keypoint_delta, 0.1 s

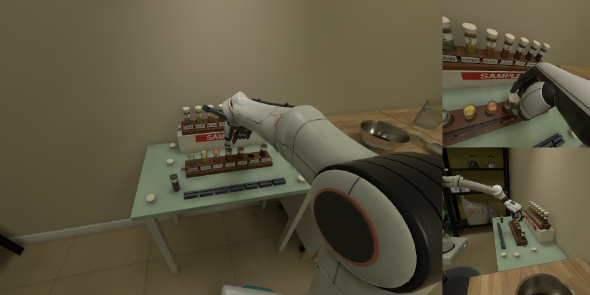R 39 476 637, -20 97 11, 41 -2 91, 25, tips 21 44 176, 33 91 178, 8 90 178, -15 60 80, -31 59 73. Base. Head 7 38. Camera 614, 0 62 78, 100 0 0

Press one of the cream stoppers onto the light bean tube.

R501505500506500514494501486t504530489i497483495m500485494r500501500l501500500 B500500500
